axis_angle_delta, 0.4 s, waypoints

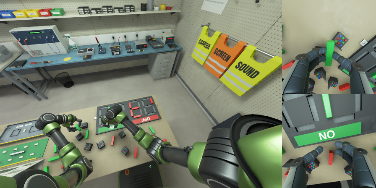R 447 166 867, 0 0 -100, -6 -100 0, 30, tips 0 -24 146, 12 23 147, -12 23 146. L 488 436 875, -1 0 -100, 63 -78 -1, 13, tips 0 16 145, 12 -14 147, -12 -14 147. Base. Camera 110 -12 1626, 63 -12 -76, -19 -98 0

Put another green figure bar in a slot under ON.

right position: -9.0 1.0 -1.3; rotation: -0.05 -0.04 -1.00 4.6; gripper: 3.0; thumb: 0.0 0.0 0.0; index: 0.0 0.1 0.0; middle: 0.0 0.0 0.0
left position: 12.6 -11.1 -0.3; rotation: 0.00 -0.02 -1.00 27.7; gripper: 0.0; thumb: 0.0 -1.0 -0.4; index: 0.0 0.9 -0.3; middle: 0.0 0.9 -0.3
base: 0.0 0.0 0.0
